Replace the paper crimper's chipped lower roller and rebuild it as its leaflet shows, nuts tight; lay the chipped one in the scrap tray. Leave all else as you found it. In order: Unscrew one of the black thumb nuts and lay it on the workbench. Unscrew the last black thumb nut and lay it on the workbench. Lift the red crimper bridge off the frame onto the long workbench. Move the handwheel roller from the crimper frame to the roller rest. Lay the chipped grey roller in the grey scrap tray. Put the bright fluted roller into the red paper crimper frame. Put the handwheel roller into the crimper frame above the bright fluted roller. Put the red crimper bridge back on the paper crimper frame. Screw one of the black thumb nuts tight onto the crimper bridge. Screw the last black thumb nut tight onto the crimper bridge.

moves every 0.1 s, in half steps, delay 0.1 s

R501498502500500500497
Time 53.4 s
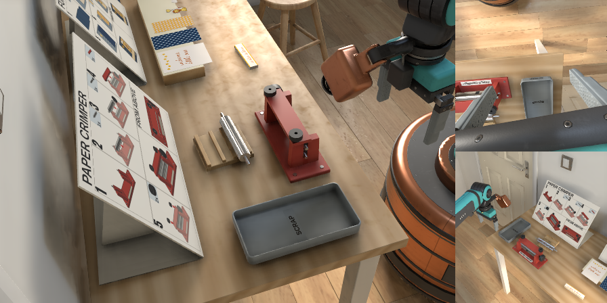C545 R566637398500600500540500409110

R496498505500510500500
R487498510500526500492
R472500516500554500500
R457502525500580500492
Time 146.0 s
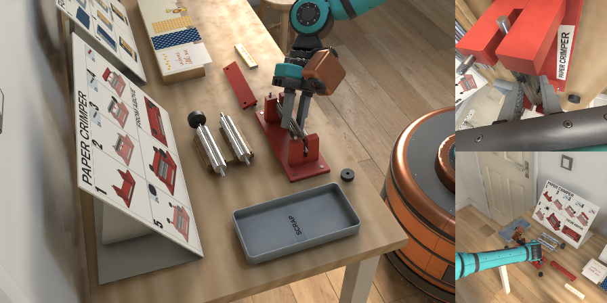C545 R523674436477574437585547524025

R503448501
hold
hold
hold
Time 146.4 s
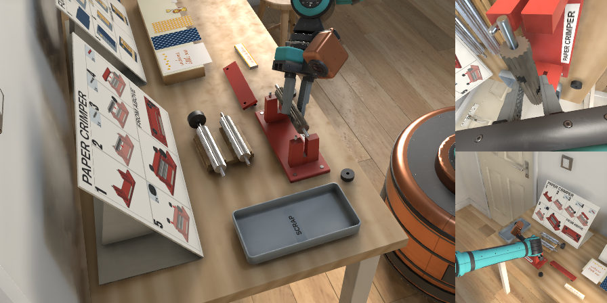C545 R523665436477574437585547524025

R502496499
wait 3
R502474496
R500454488501504497500
R498444469499522491500
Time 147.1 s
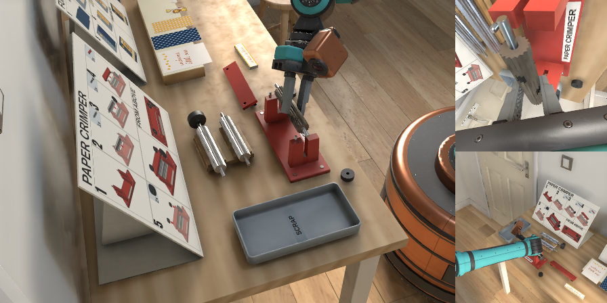C545 R523664436477574437585547524025

R494452446499544482500
R492472423497564476500
R491486410496574474500
R489496407496576474500
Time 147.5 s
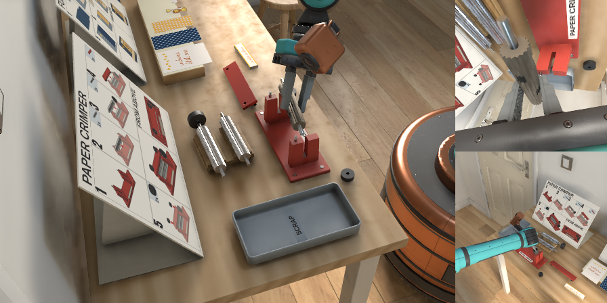C545 R522657429472576442592539506025

R490500408496574474500
R492506412495572475500
R493512416495572475500
R494516415494572478500
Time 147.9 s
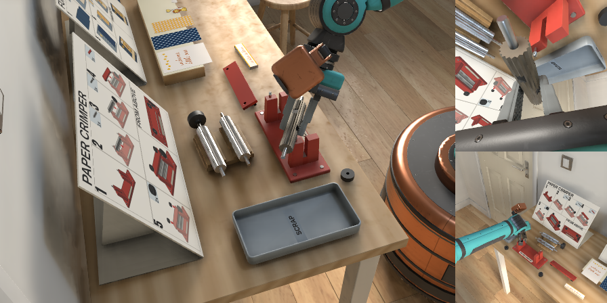C545 R520657413462581455591523465025

R493524413490572483500
R493532409486572488500
R491540410484570493500
R492548412484570493500
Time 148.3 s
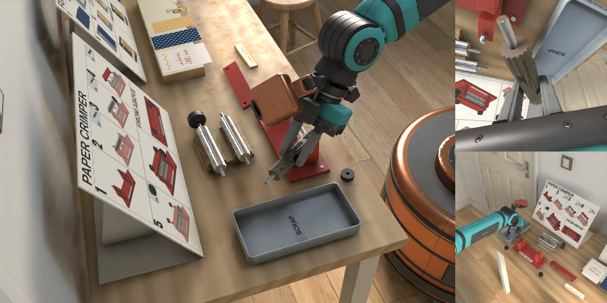C545 R518662399455584469570511429025

R494556422485566495500
R496560433487560494500
R498564453491544496500
R498570473
